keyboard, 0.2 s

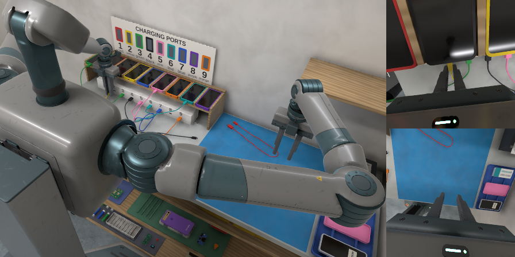R 356 741 693, 0 100 0, 88 0 -48, 40. L -374 956 1268, 0 100 0, 88 0 -48, 15. Base. Camera 1839, 4 68 73, 100 -6 0

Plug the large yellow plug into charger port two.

L> d2 w3 x15
